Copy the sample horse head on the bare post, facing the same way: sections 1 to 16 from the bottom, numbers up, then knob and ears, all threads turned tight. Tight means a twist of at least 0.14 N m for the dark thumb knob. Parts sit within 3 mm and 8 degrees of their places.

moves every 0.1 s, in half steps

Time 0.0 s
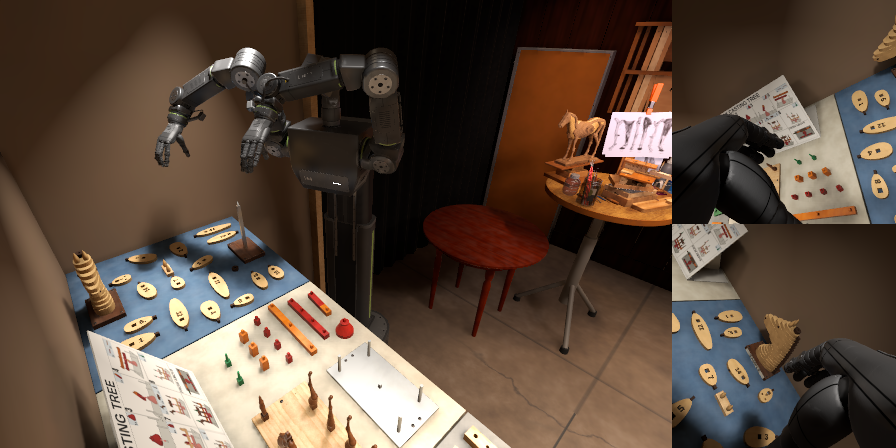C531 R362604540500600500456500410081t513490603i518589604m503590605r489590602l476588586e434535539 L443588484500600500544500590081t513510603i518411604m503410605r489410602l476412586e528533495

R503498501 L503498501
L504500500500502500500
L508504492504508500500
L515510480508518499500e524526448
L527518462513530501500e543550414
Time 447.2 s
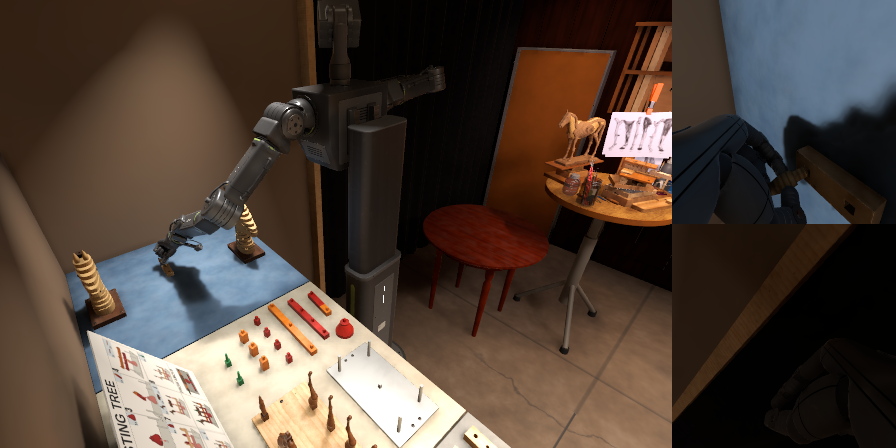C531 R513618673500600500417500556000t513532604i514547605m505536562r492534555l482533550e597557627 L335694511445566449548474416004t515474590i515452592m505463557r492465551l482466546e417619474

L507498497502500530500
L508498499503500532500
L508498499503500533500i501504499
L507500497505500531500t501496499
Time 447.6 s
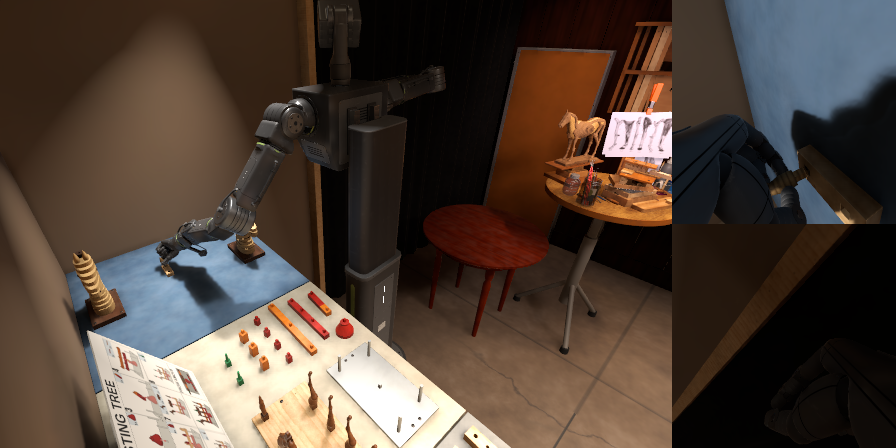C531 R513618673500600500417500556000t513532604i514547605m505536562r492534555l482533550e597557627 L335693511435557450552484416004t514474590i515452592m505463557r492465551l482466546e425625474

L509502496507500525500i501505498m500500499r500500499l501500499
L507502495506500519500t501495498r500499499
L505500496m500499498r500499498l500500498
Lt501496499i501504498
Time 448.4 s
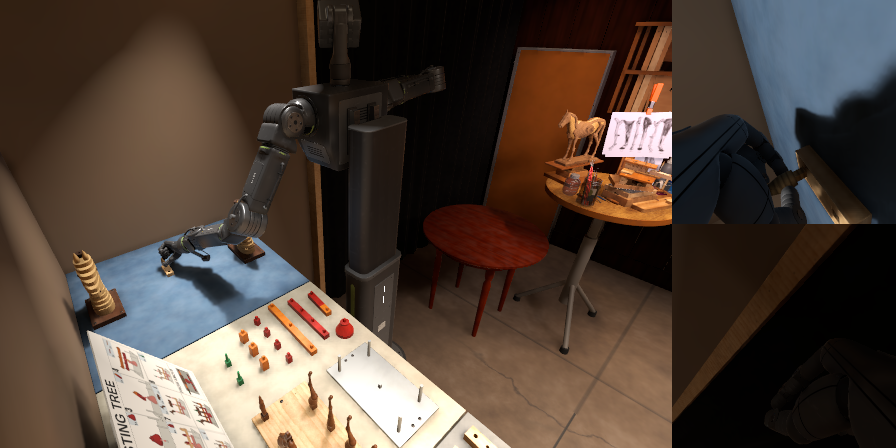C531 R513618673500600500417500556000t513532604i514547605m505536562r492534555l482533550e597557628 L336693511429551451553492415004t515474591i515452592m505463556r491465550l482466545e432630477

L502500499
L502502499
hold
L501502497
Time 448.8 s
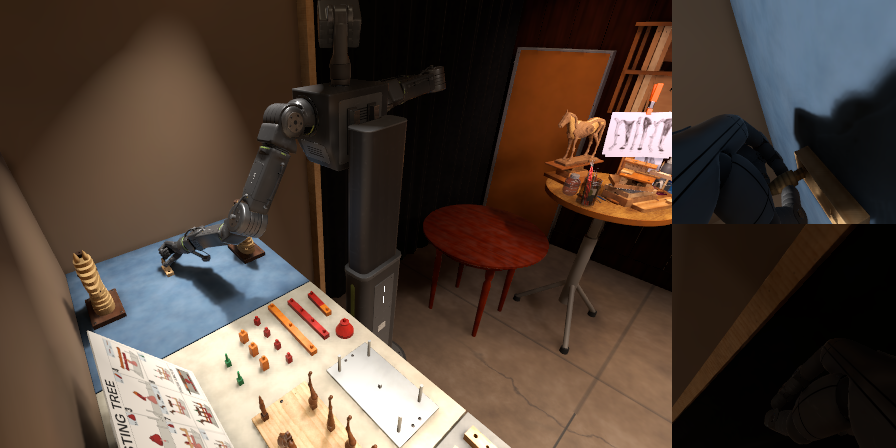C531 R513618673500600500417500556000t513532604i514547605m505536562r492534555l482533550e597557628 L336694511429551451553492415004t515474591i515452592m505464557r492466551l482466545e432630477

L501502497
L501504497
hold
hold
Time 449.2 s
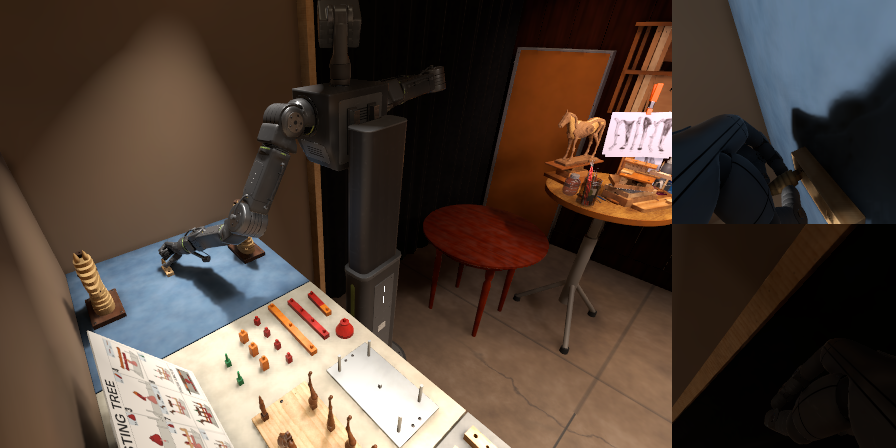C531 R513618673499600500417500556000t513532604i514547605m505536562r492534555l482533550e597557628 L336694511429551451553492415004t515474591i515452592m505464557r492466551l482466545e433631478

hold
hold
L502500499
hold
L502502499
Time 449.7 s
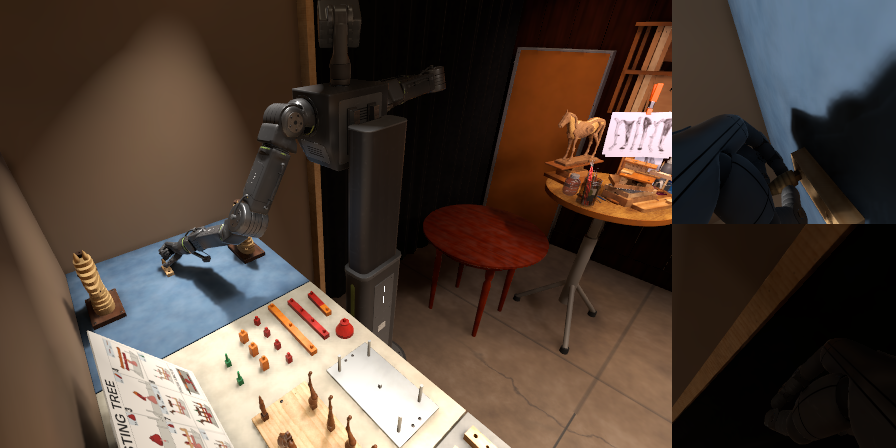C531 R513618673500600500417500556000t513532604i514547605m505536562r492534555l482533550e597557628 L336695511429551451553492415004t515474591i515452592m505464557r492466551l482466545e433631478

L502502499
hold
hold
L502500499500498500500t500497499l501500501
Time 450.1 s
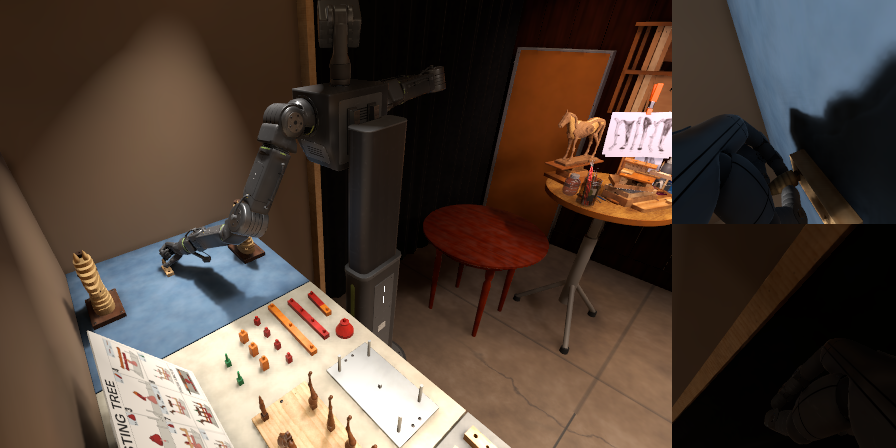C531 R513618673499600500417500556000t513532604i514547605m505536562r492534555l482533550e597557628 L336695511429551451553492415004t515474591i515452592m505464557r492466551l482466545e433631478

Lt500499500i500501500
L501498497t500501500i500499500l500500499
L501498497l499500499
Lt500502500i500498500
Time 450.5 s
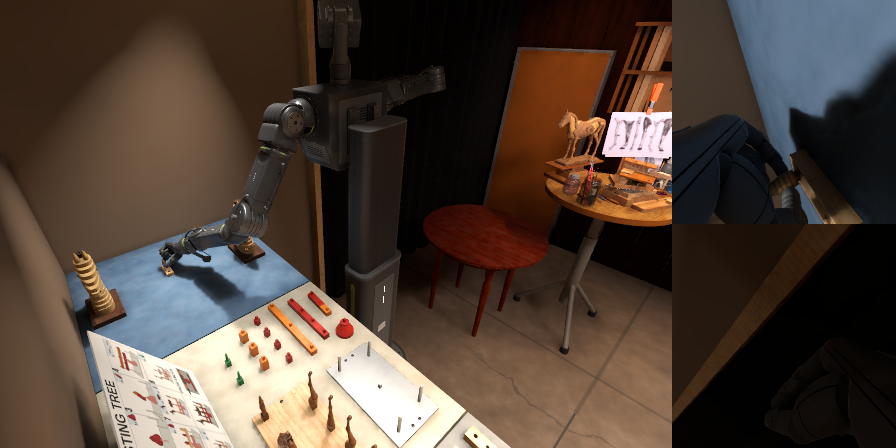C531 R513618673499600500417500556000t513532604i514547605m505536562r492534555l482533550e597557628 L336695511430551451553492416006t515475591i515450592m505463557r492466551l481466545e433631478

Lt500502500i500498500
Lt500504500i500496500
Lt499506500i499491500m500500502r500500502l501500501
Lt499504500m500500504l500500502
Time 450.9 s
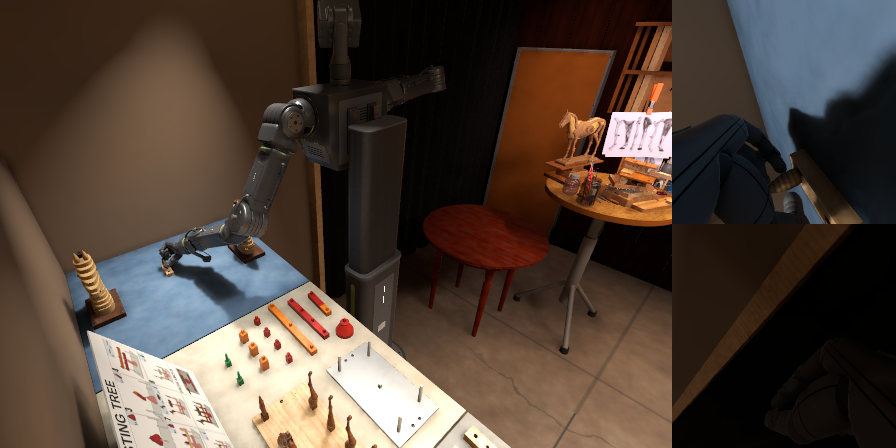C531 R513618673499600500417500556000t513532604i514547605m505536562r492534555l482533550e597557628 L336695511430551451553492416014t515480591i515444592m505464558r492466552l482466546e433631478

Lm500500504l500499503
Li500499499m500500503r500500502l500500502
Lt500499500i500500499m500500502r500501503l501501503
hold
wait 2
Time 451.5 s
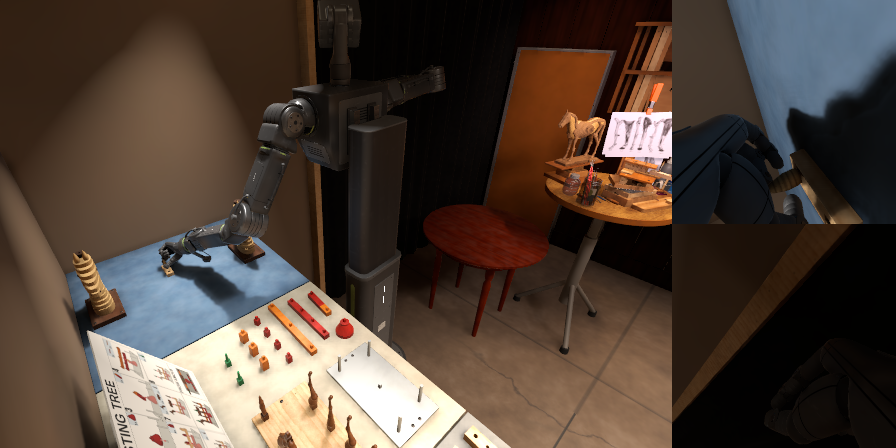C531 R513618673499600500417500556000t513532604i514547605m505536562r492534555l482533550e597557628 L336695511430551451553492416016t514480591i514441591m505464562r492467555l482467550e433631478

hold
L499466498i500501500
L501436497501502502500t500497499i500503499m500500499r500499498l500500499
L501420497507502506500t500499500i500501500m499500500r500499500l501500500
L503422497512502508500l500500501
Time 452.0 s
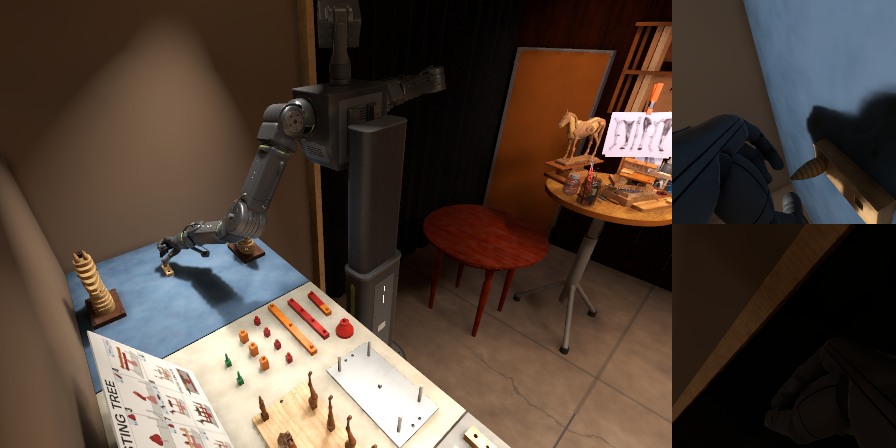C531 R513618673500600500417500556000t513532604i514547605m505536562r492534555l482533550e597557628 L336687511429551451553493415013t514479590i514443591m505464562r492466554l482467549e432628473

L501404497512500508500m500500501r500500501l500500501
L498376496e479442431
L499346498e461418421
L501328497503500501500e453400420
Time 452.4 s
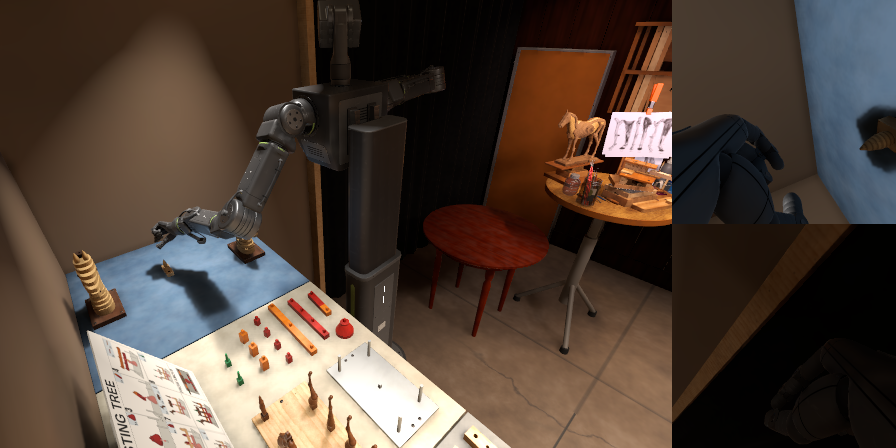C531 R513618673499600500417500556000t513532604i514547605m505536562r492534555l482533550e597557628 L336669511427551454553500415014t514479591i514442591m505464562r492466555l482467550e430620462

L502318499
L502314499
L503312501
L503310501
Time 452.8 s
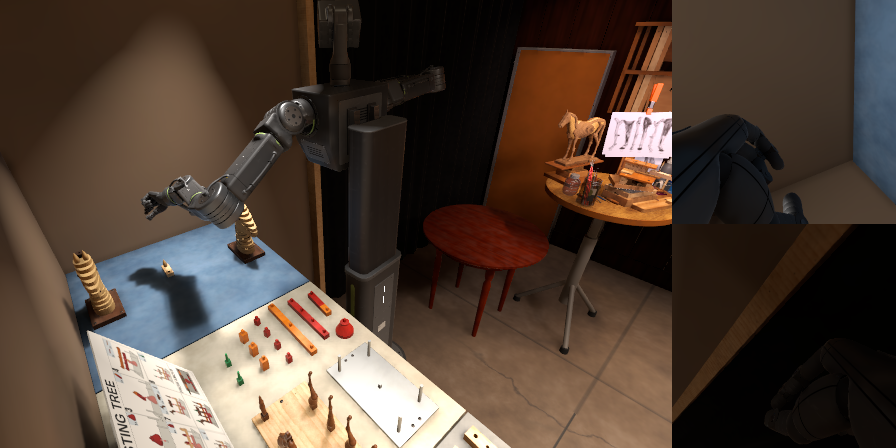C531 R513618673499600500417500556000t513532604i514547605m505536562r492534555l482533550e597557628 L336640511427552455553501415014t514479591i514442591m505464563r492466555l482467550e423603451

L503310501
L501314502
L502338499
L501368497
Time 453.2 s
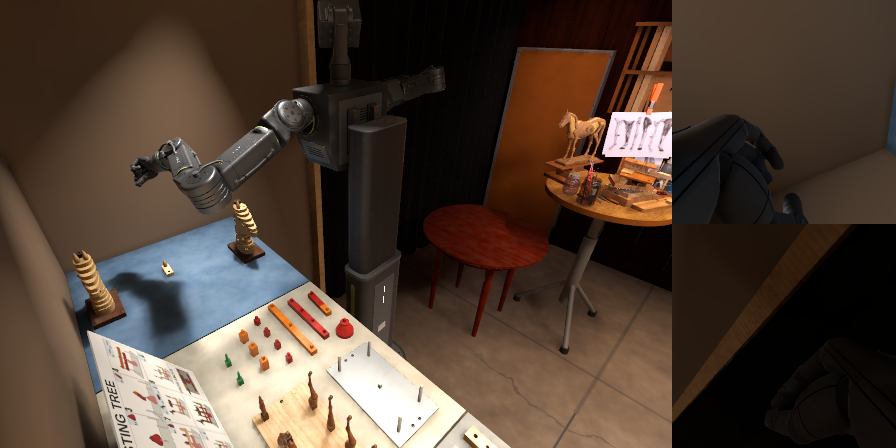C531 R513618673499600500417500556000t513532604i514547605m505536562r492534555l482533550e597557628 L336610512427552455552500415014t514479591i514442591m505464563r492466555l482467550e419591448

L501416497
L501456497
hold
L501494497
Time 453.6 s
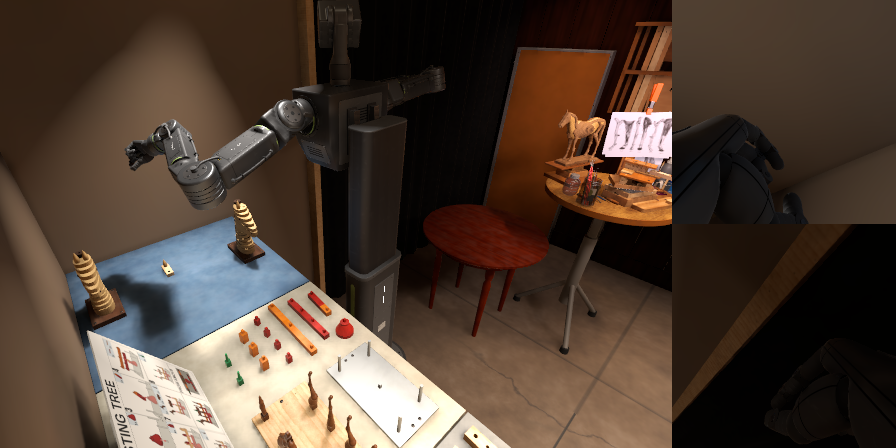C531 R513618673500600500417500556000t513532604i514547605m505536562r492534555l482533550e597557628 L336600512427551455553500415014t514479591i514442591m505464563r492466555l482467550e417589448

hold
hold
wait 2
R502508499e500508500 L501508497e497502499
R502522499e500524500 L501522497e497516499
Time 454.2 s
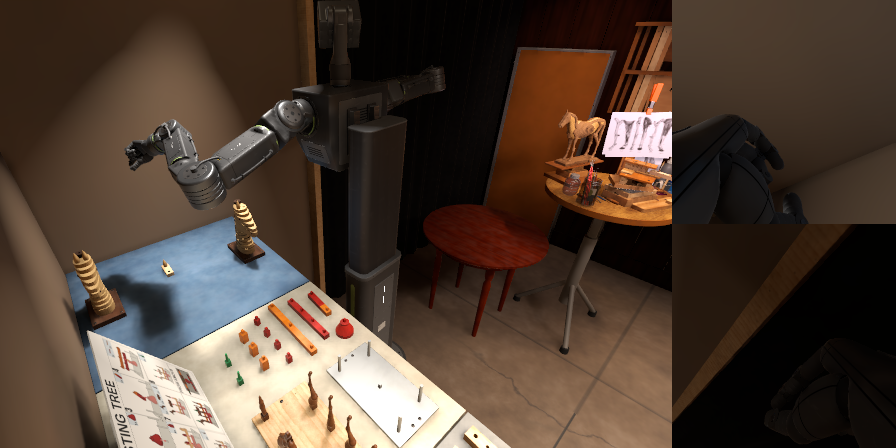C531 R513619673500600500417500556000t513532604i514547605m505536562r492534555l482533550e597557628 L336600511427551455553500415014t514479591i514442591m505464563r492466555l482467550e417589448

R501540497e500542500 L501540497e497536499
R501556497e500556500 L502556499e500554500
R501570497e499562503 L502570499e501564502
R502570499e499562503 L502570499e501564502
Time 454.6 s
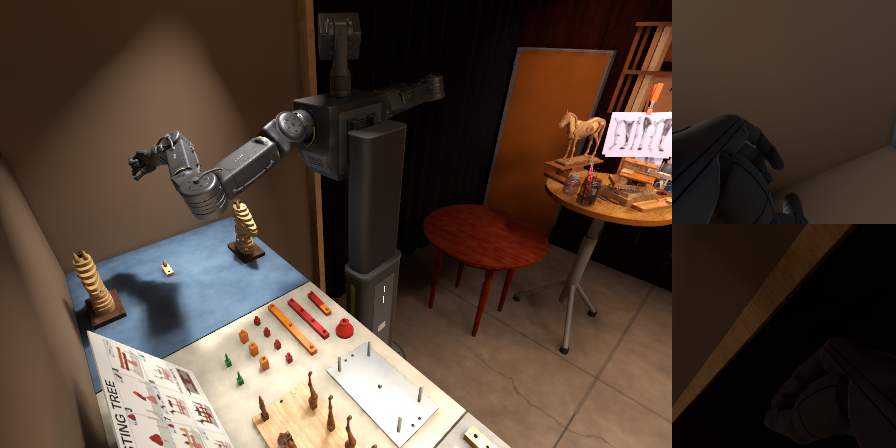C531 R513628673499600500417500556000t513532604i514547605m505536562r492534555l482533550e597565628 L336610512427551455553500415014t514479591i514442591m505464563r492466555l482467550e417596448

R502564499e500560500 L501564497e501562502
R504560498e500558500 L501560497e500560500
R503558497e500560500 L503560497e500560500
R501556497e500560500 L504556498e498560501
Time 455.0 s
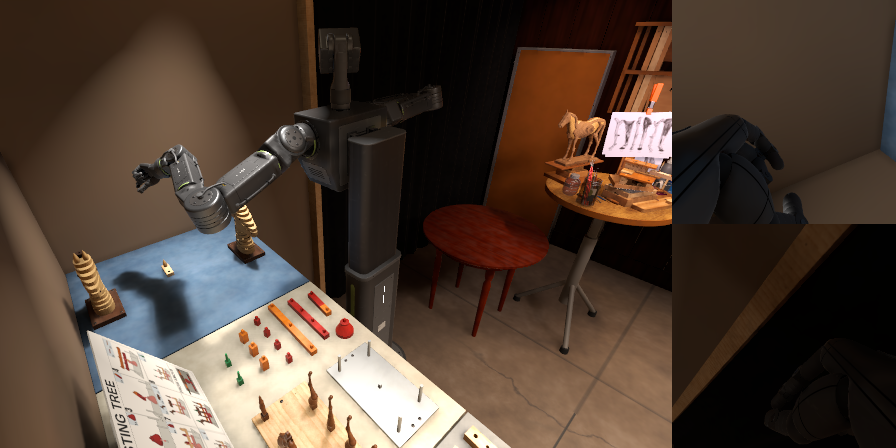C531 R513638673499600500417500556000t513532604i514547605m505536562r492534555l482533550e597575628 L336620511427551455553500415014t514479591i514442591m505464563r492466555l482467550e418606448

R501546497e501560497 L502546499e496558502
R502532499e501544497 L502530499e498540501
R502514499 Le498522501
hold
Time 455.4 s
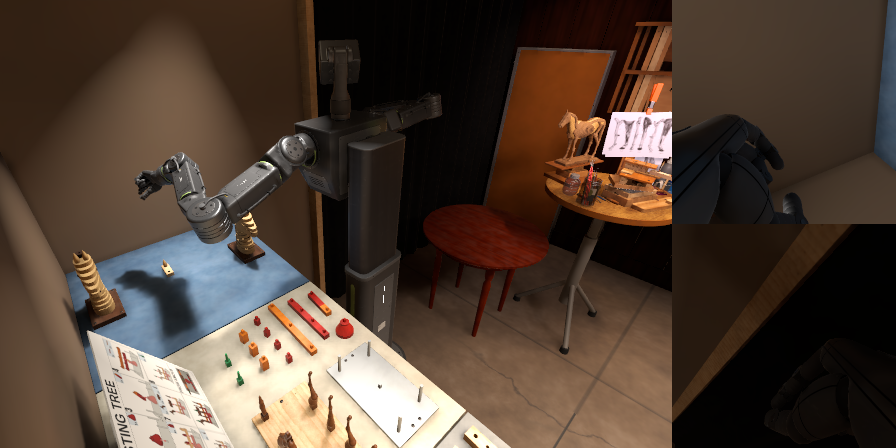C531 R513643673500600500417500556000t513532604i514547605m505536562r492534555l482533550e597583627 L336625512427551455553500415014t514479591i514442591m505464563r492466555l482467550e417613448

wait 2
Li500500501
Lt500503504i499496506
Lt501509510i498486512
Lt501521513i498476512
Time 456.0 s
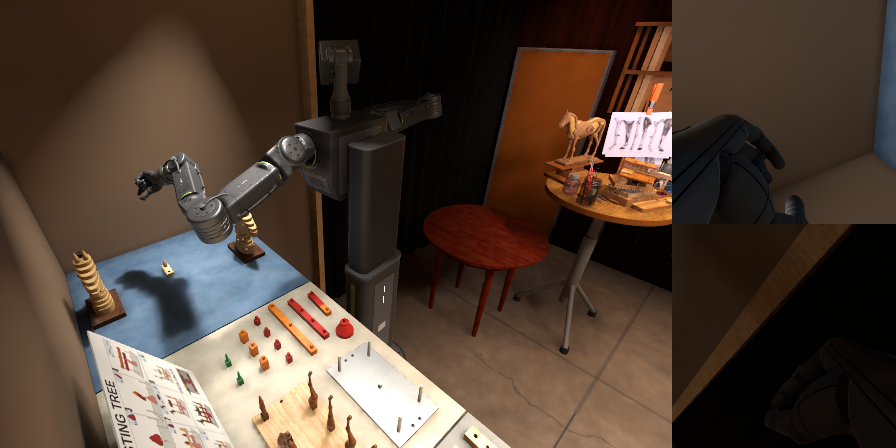C531 R513643673500600500417500556000t513532604i514547605m505536562r492534555l482533550e597583627 L336625512427551455553500415020t514483595i513437598m505464563r492466555l482467550e417614448

Lt500526509i500475506
Lt500519504i501486501
Lt498511499
Lt498505498i500498499
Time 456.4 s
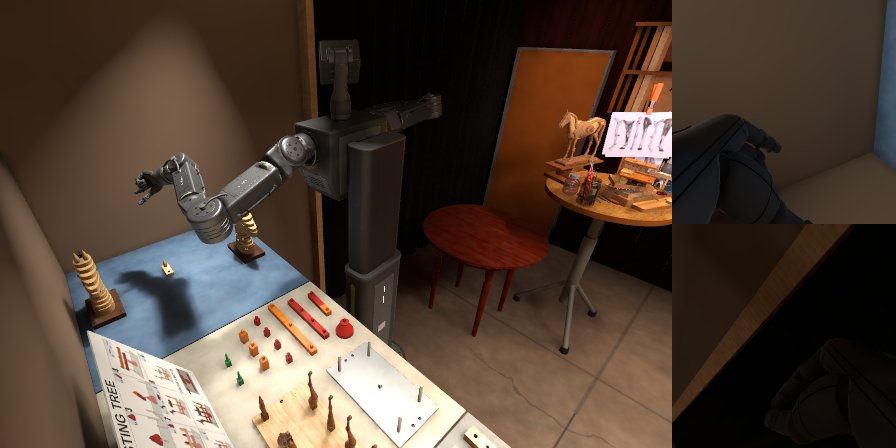C531 R513643673500600500417500556000t513532604i514547605m505536562r492534555l482533550e597583627 L336625512427551455553500415057t514507604i513413604m505464563r492466555l482467550e417614448

Lt498503499
hold
L501502497501500497500t500494501i500503500
L501522497507506486500t500487501i500508500
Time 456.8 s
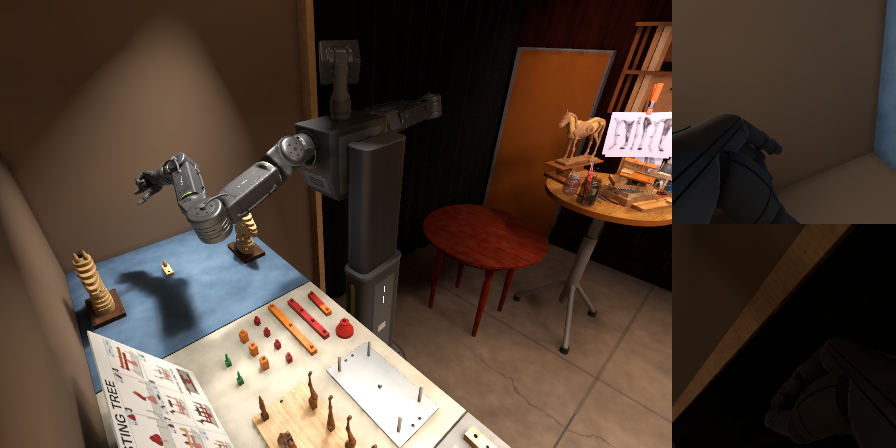C531 R513643673500600500417500556000t513532604i514547605m505536562r492534555l482533550e597583627 L336625512427551455553500415057t512509604i513416605m505464563r492466555l482467550e417614448

L503552497515514469500t500485501i500511500
L502592495526524445500t500487500
L502622495534532428500t500488500i500509499
L502638495537534419500t500487500i500511500
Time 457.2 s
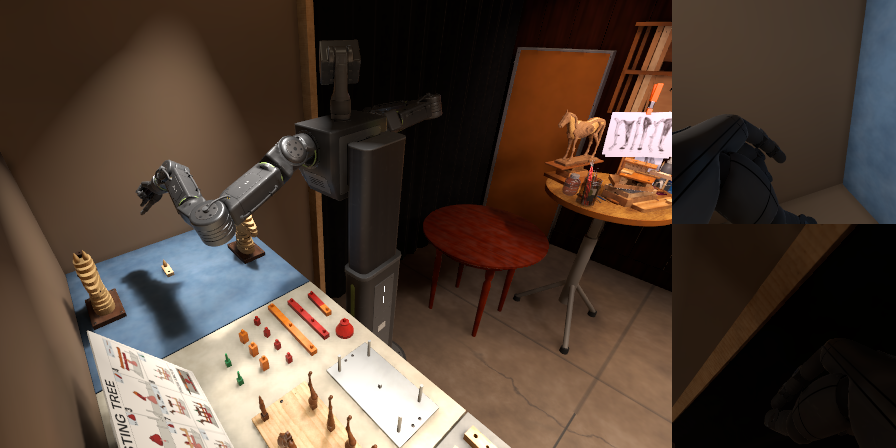C531 R513643673499600500417500556000t513532604i514547605m505536562r492534555l482533550e597583627 L337638512439572469543498410034t513492604i513428605m505464563r492466555l482467550e419615447

L503644497534534418500t500488500i500512500
L501638497530530424500t500501500i500501500
L500628500525526431500t500496499i500505499m500500498r500500499l500500499
L499612498519520444500t500499500i500504500m500499500r500501500l501500500
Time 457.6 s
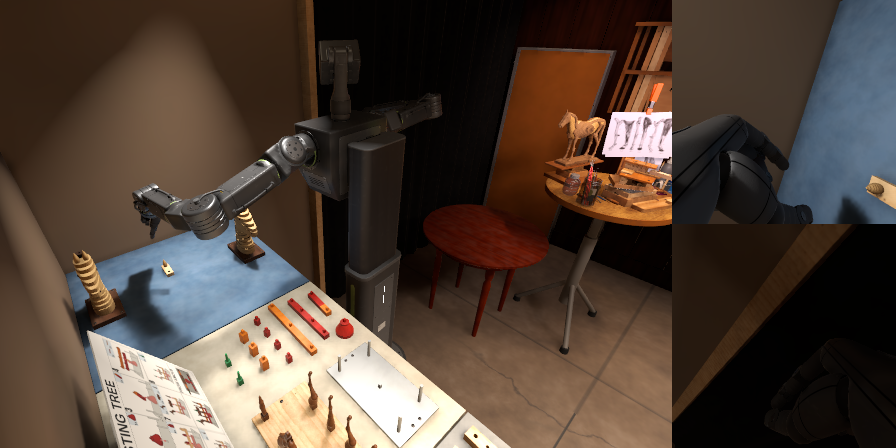C531 R513643673499600500417500556000t513532604i514547605m505536562r492534555l482533550e597583627 L338663513473596492525499403023t513485604i513436605m505464562r492466555l482467550e413610450

L494594492511516456500t500496500m500500501e448504555
L496584491509512466500t500497500i500503500m500500501e468556557
L498582496506510473500t500496499i500503499
L503580503505510481500t501492499i501507499m500500497r500500498l500500498
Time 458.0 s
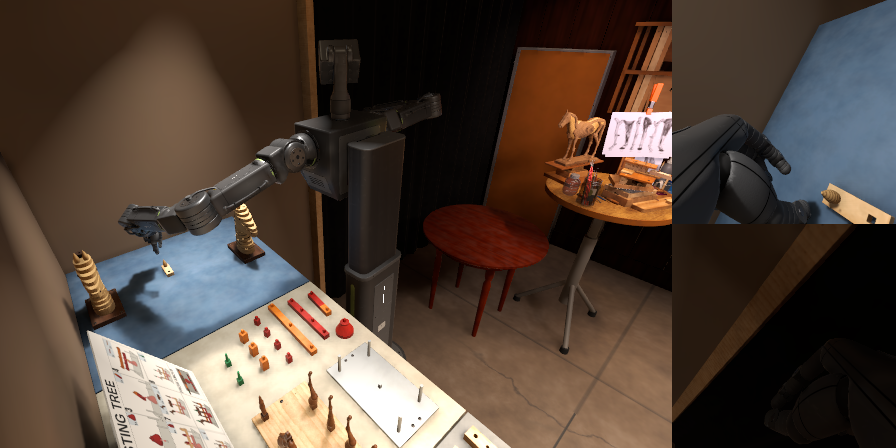C531 R513643673500600500417500556000t513532604i514547605m505536562r492534555l482533550e597583627 L338678511495600499518500402015t513480604i513441605m505464563r492467556l483467550e407615459

L504556505502506488500t500499500i500501500m500500499r500499500l499500500
R502500499 L503530503t500497500i500504500m500500499r500499499l500500499
Lt499503501i499497501m500500502r500500501l500500501
hold
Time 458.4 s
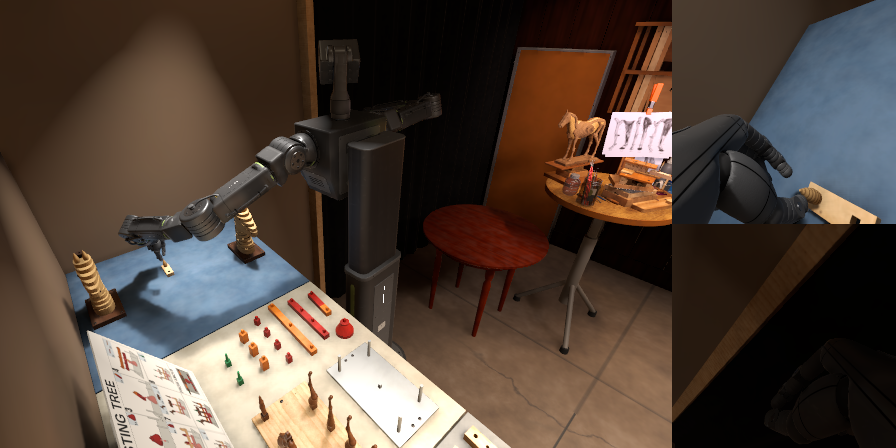C531 R513643673500600500417500556000t513532604i514547605m505536562r492534555l482533550e597583627 L338685512501600500515500401010t513477604i513445605m505464561r492466555l482467549e406622464

hold
L502500499
L500516500
L500532500
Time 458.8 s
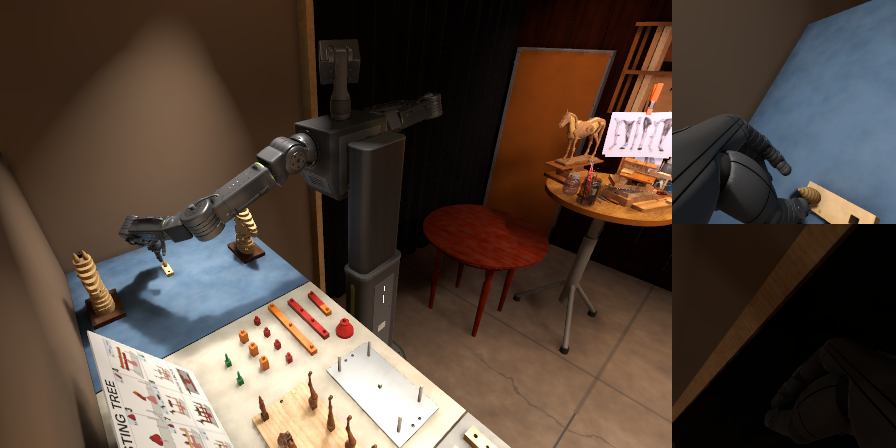C531 R513643673500600500417500556000t513532604i514547605m505536562r492534555l482533550e597583627 L339686512500600500515500401014t512479605i513442606m505464563r492467555l482467550e406622464

L500544500
L502546499
L502534499
L502518499
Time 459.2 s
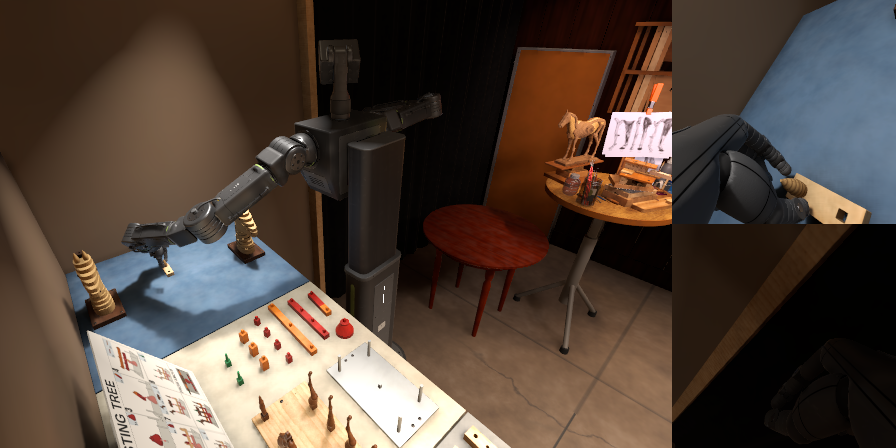C531 R513643673500600500417500556000t513532604i514547605m505536562r492534555l482533550e597583627 L338693512501600500515500401014t512479605i513442606m505464563r492467555l482467550e406627468

hold
Lt500496500i500504500
Lt500494500i500506500
Lt500494500i500506500
